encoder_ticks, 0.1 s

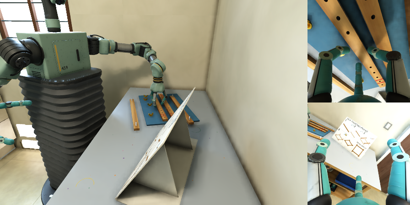R joints -35 27 64 132 -82 71 -156, 294 -396 244, 86 50 -7, 50 -86 -4, 142, tips 0 -82 147, 71 41 147, -71 41 147. L joints 80 57 -98 105 -126 90 59, 457 325 32, 0 0 -100, 80 59 0, 51, tips 0 33 146, 29 -17 146, -29 -17 146. Torso joints 383. Base. Camera 893 -623 500, -40 82 -41, 90 44 1
1644,2359,2776,3548,1110,2855,278,142,0,-82,147,71,41,147,-71,41,147,2956,2701,935,3240,611,3075,2717,51,0,33,146,29,-17,146,-29,-17,146,383,0,0,2048

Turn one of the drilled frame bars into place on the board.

1645,2360,2775,3547,1109,2855,278,142,0,-82,147,71,41,147,-71,41,147,2945,2697,935,3236,605,3064,2724,50,0,33,146,29,-17,147,-29,-17,147,383,0,0,2048
